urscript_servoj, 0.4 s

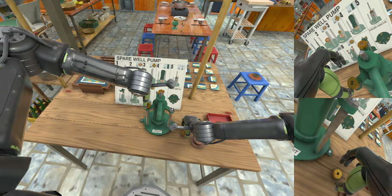R joints 83 40 -121 118 -155 66 -76, 435 -143 43, 0 -1 -100, 100 0 0, 47, tips 15 16 124, 24 78 125, 6 77 125, -10 40 66, -21 39 60. L joints 105 26 -114 114 58 -77 108, 482 75 196, 1 -1 -100, -98 -21 -1, 63, tips 14 -4 124, 24 -82 125, 7 -81 125, -10 -40 65, -21 -40 58. Torso joints 444. Base. Camera 100 10 632, 67 9 -74, 14 -99 0
servoj([1.4489, 0.6978, -2.1093, 2.0630, -2.7001, 1.1529, -1.3311]) # right
rq_move(131) # right
set_thumb([0.015, 0.016, 0.124]) # right
set_index([0.024, 0.078, 0.125]) # right
set_middle([0.006, 0.077, 0.125]) # right
set_ring([-0.010, 0.040, 0.066]) # right
set_little([-0.021, 0.039, 0.060]) # right
servoj([1.8366, 0.4490, -1.9812, 1.9860, 1.0095, -1.3461, 1.8835]) # left
rq_move(89) # left
set_thumb([0.014, -0.004, 0.124]) # left
set_index([0.024, -0.082, 0.125]) # left
set_middle([0.007, -0.081, 0.125]) # left
set_ring([-0.010, -0.040, 0.065]) # left
set_little([-0.021, -0.040, 0.058]) # left
set_torso([0.444])
set_base([0.000, 0.000, 0.0000])

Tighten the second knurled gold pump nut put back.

servoj([1.4487, 0.6993, -2.1097, 2.0628, -2.7011, 1.1515, -1.3313]) # right
set_thumb([0.015, 0.015, 0.124]) # right
set_middle([0.005, 0.078, 0.125]) # right
servoj([1.8261, 0.3673, -1.9733, 1.8793, 1.0424, -1.3582, 1.8978]) # left
rq_move(126) # left
set_thumb([0.017, -0.019, 0.125]) # left
set_little([-0.021, -0.039, 0.060]) # left
set_base([0.000, 0.000, 0.0005])
